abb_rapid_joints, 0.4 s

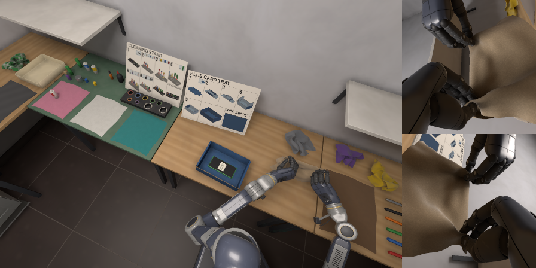R joints 6 1 -3 113 66 -40 -125, 542 -114 184, 98 -2 -18, 8 94 34, 0, tips 16 46 122, 23 58 126, 4 54 125, -12 50 121, -27 52 109. L joints 62 23 -88 110 29 -17 -72, 546 40 185, 98 -3 -18, -4 94 -33, 0, tips 15 -44 122, 20 -58 125, 5 -59 125, -12 -52 122, -28 -55 109. Torso joints 500. Base. Camera 61 334 1004, 48 15 -86, 37 -93 5
T_ROB_R: MoveAbsJ [5.9,0.6,-3.3,112.8,65.7,-40.0,-124.7], vmax, fine, tool0;
T_ROB_R: g_MoveTo 0.0;
T_ROB_R: Set_thumb [16.0,45.9,121.6];
T_ROB_R: Set_index [23.0,57.8,125.9];
T_ROB_R: Set_middle [3.6,54.3,124.6];
T_ROB_R: Set_ring [-12.2,50.4,121.5];
T_ROB_R: Set_little [-27.3,51.6,109.0];
T_ROB_L: MoveAbsJ [61.6,22.9,-88.0,110.4,28.6,-16.5,-72.1], vmax, fine, tool0;
T_ROB_L: g_MoveTo 0.0;
T_ROB_L: Set_thumb [15.3,-44.1,121.9];
T_ROB_L: Set_index [20.2,-58.2,125.1];
T_ROB_L: Set_middle [4.6,-58.5,125.1];
T_ROB_L: Set_ring [-12.5,-52.1,121.8];
T_ROB_L: Set_little [-28.1,-54.7,109.3];
Set_torso [499.8];
Set_base [0.0,0.0,0.0];

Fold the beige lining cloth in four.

T_ROB_R: MoveAbsJ [5.9,0.5,-3.3,113.2,65.1,-40.3,-123.8], vmax, fine, tool0;
T_ROB_R: Set_thumb [17.7,61.0,114.7];
T_ROB_R: Set_index [20.4,43.2,120.0];
T_ROB_R: Set_middle [4.1,49.4,122.2];
T_ROB_R: Set_ring [-12.2,51.0,121.5];
T_ROB_R: Set_little [-27.4,51.6,109.0];
T_ROB_L: MoveAbsJ [61.7,22.7,-87.9,110.8,28.5,-17.3,-71.9], vmax, fine, tool0;
T_ROB_L: Set_thumb [17.5,-60.2,114.8];
T_ROB_L: Set_index [19.8,-45.1,120.1];
T_ROB_L: Set_middle [4.5,-52.0,122.3];
T_ROB_L: Set_ring [-12.5,-52.1,121.9];
T_ROB_L: Set_little [-28.0,-54.7,109.3];
Set_base [0.0,0.2,0.0];
